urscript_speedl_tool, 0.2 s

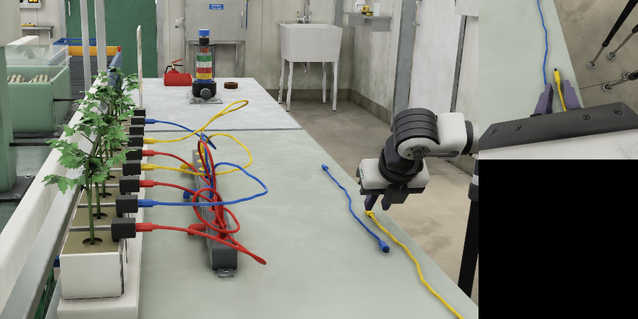R 264 391 1034, -6 76 65, 99 -1 10, 22. Base. Camera 432, 0 29 96, 100 -2 0

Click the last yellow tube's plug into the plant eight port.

speedl(in_tool([0.018, -0.002, 0.029, 0.05, -0.03, -0.02]), a=5)
rq_move(204)
set_base([0.000, 0.000, 0.00])
